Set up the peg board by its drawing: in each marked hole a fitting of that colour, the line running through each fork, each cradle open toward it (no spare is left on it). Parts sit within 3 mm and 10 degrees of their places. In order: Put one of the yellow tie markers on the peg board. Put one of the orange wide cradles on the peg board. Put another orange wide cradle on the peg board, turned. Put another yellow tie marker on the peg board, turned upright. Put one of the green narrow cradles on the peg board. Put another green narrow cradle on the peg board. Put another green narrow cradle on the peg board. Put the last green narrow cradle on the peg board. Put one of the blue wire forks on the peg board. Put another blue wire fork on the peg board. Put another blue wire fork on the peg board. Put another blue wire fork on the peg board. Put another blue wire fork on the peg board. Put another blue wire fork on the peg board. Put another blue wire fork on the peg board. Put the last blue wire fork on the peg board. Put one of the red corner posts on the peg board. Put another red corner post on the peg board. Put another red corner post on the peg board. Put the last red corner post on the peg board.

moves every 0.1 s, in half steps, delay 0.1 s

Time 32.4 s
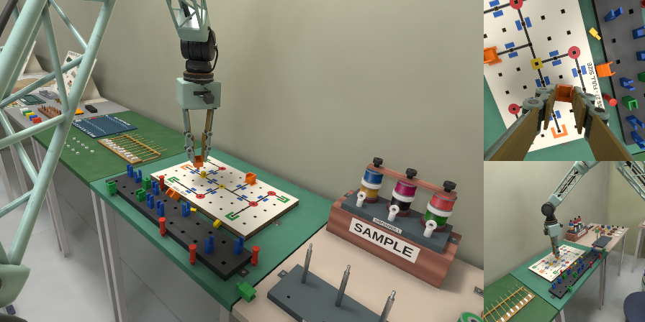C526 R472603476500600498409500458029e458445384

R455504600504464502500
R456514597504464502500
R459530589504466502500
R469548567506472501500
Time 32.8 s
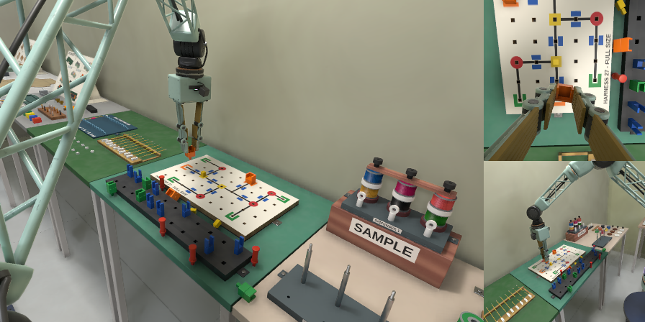C526 R462605496500600498423499436029e453457396

R478560545506480501500
R490552522506490501500
R497536507
R501514498
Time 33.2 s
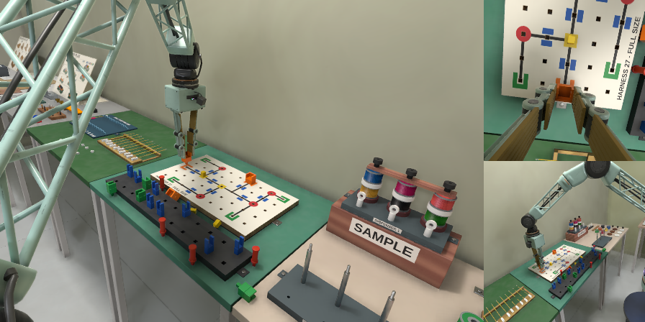C526 R458616504500600499432500427029e451468406

R501504498502500501500
hold
hold
hold
R500506500
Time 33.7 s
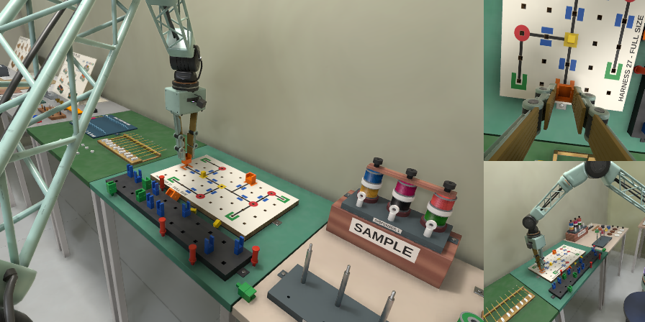C526 R458616504500600500432500427029e451467405

R500510500
R500514500
R500512500
R500512500
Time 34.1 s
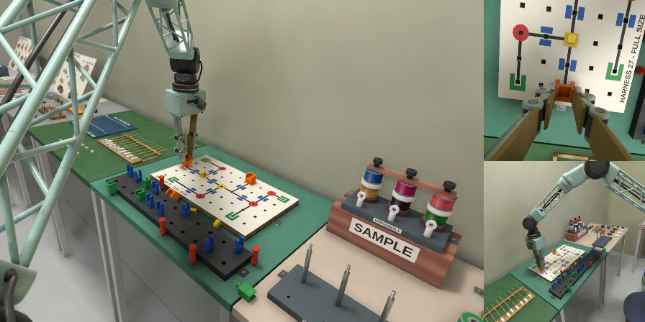C526 R458618504500600500432500427029e451468406

R500514500
R500516500
R500518500
R500520500
